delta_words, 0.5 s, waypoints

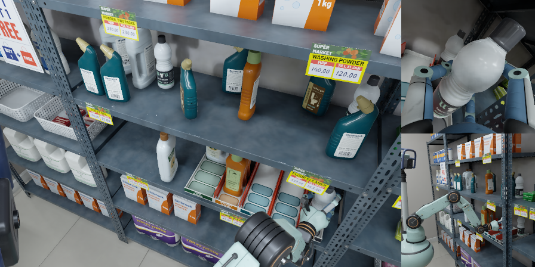R 455 898 603, 63 -3 77, 77 -5 -63, 70, tips 0 -33 147, 35 31 147, -39 31 147. Base. Camera 1071, 0 69 72, 100 0 0

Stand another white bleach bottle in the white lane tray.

R right 36 down 25 away 76 ccw 3 close 15t500523491i496485499m507485499 B500500500
